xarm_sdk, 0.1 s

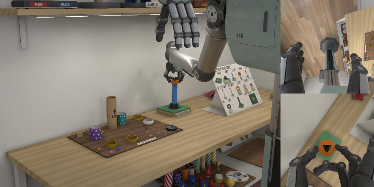R -74 -870 202, -30 -38 -88, -84 54 5, 42, tips 0 -32 145, 23 104 128, 0 28 148, -23 -22 98. L 475 100 553, 0 0 -100, 0 -100 0, 126, tips 0 76 145, 23 -74 147, 0 -74 147, -23 -74 147. Base. Camera 894 872 634, -38 -89 -25, -92 39 0
right.set_servo_cartesian([-74.4, -870.4, 201.9, 176.8, -28.7, -121.1])
right.set_gripper_position(285)
right.move_thumb(0.0, -32.0, 145.3)
right.move_index(23.0, 103.6, 128.0)
right.move_middle(0.0, 28.0, 147.9)
right.move_ring(-23.0, -21.8, 97.7)
left.set_servo_cartesian([475.3, 99.8, 552.5, -179.9, 0.1, 0.0])
left.set_gripper_position(850)
left.move_thumb(0.0, 75.7, 144.9)
left.move_index(23.0, -74.0, 146.6)
left.move_middle(0.0, -74.0, 146.6)
left.move_ring(-23.0, -74.0, 146.6)
base.move(0.0, 0.0, 0.0)

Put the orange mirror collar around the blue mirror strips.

right.set_servo_cartesian([-73.9, -870.8, 197.1, 178.5, -29.9, -121.9])
right.set_gripper_position(186)
right.move_thumb(0.0, -27.0, 144.7)
right.move_index(23.0, 103.7, 127.9)
right.move_middle(0.0, 20.9, 146.3)
right.move_ring(-23.0, -21.6, 97.6)
left.set_servo_cartesian([475.5, 99.8, 552.4, -179.9, 0.1, 0.0])
